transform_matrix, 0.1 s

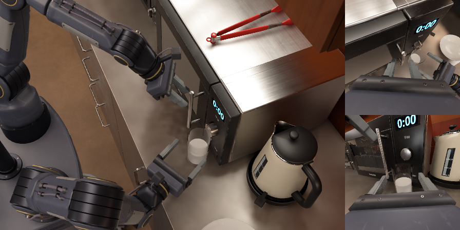R 476 -235 1022, 89 45 1, 45 -89 0, 89. L 508 -121 1137, 53 -33 -78, -53 -85 0, 36. Camera 208 -707 2054, 23 50 -84, 91 -40 1
right matrix: -0.004 0.453 0.892 0.476 -0.005 -0.892 0.453 -0.235 1.000 -0.003 0.006 1.022; gripper: 0.089
left matrix: 0.660 -0.530 0.532 0.508 -0.413 -0.848 -0.331 -0.121 0.627 -0.001 -0.779 1.137; gripper: 0.036

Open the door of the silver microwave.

right matrix: -0.003 0.332 0.943 0.499 -0.006 -0.943 0.332 -0.220 1.000 -0.004 0.005 1.012
left matrix: 0.659 -0.530 0.533 0.518 -0.413 -0.848 -0.332 -0.128 0.628 -0.002 -0.778 1.123
